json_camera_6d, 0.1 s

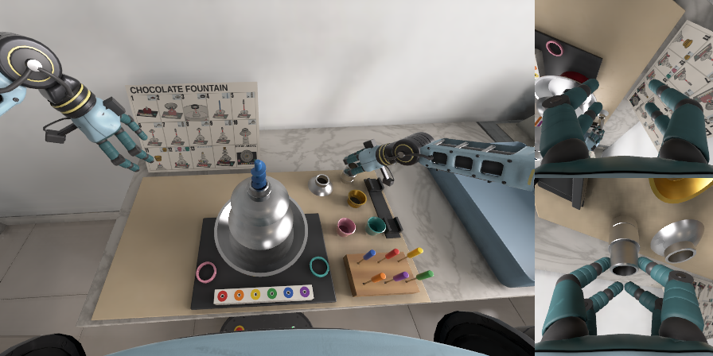R 281 -51 722, -31 9 95, -84 44 -32, 31, tips 19 -23 130, 19 24 131, -19 8 126, -19 -8 126. L -299 -64 495, 23 47 85, -46 -72 52, 65, tips 18 40 131, 19 -41 131, -19 -40 131, -19 40 131. Base. Head -3 54. Camera 643, 0 -59 -81
{"right": {"position": [0.281, -0.051, 0.722], "rotation": [0.443, 0.895, 0.062, -0.842, 0.438, -0.315], "gripper": 0.031, "thumb": [0.019, -0.023, 0.130], "index": [0.019, 0.024, 0.131], "middle": [-0.019, 0.008, 0.126], "ring": [-0.019, -0.008, 0.126]}, "left": {"position": [-0.299, -0.064, 0.495], "rotation": [-0.857, 0.512, -0.055, -0.462, -0.717, 0.521], "gripper": 0.065, "thumb": [0.018, 0.040, 0.131], "index": [0.019, -0.041, 0.131], "middle": [-0.019, -0.040, 0.131], "ring": [-0.019, 0.040, 0.131]}, "base": [0.000, 0.000, 0.000], "head": [-0.047, 0.941]}

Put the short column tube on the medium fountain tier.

{"right": {"position": [0.281, -0.059, 0.711], "rotation": [0.442, 0.895, 0.062, -0.842, 0.438, -0.316], "gripper": 0.016, "thumb": [0.019, -0.009, 0.127], "index": [0.019, 0.003, 0.124], "middle": [-0.019, 0.002, 0.124], "ring": [-0.019, -0.003, 0.124]}, "left": {"position": [-0.299, -0.064, 0.495], "rotation": [-0.857, 0.513, -0.054, -0.462, -0.717, 0.521], "gripper": 0.065, "thumb": [0.018, 0.040, 0.131], "index": [0.019, -0.041, 0.131], "middle": [-0.019, -0.040, 0.131], "ring": [-0.019, 0.040, 0.131]}, "base": [0.000, 0.000, 0.000], "head": [-0.049, 0.941]}
